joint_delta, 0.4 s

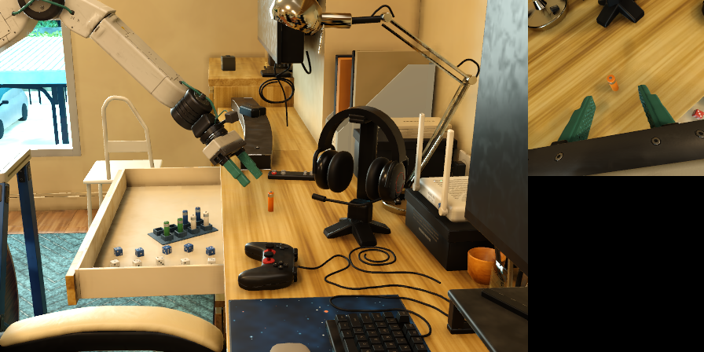R joints 100 52 81 -84 14 -83, 26 -867 195, -35 -63 -69, -87 49 0, 60. Camera -1417 -785 651, 95 -8 -30, -8 -100 0

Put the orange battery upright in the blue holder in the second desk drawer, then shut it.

R501556424580506421482
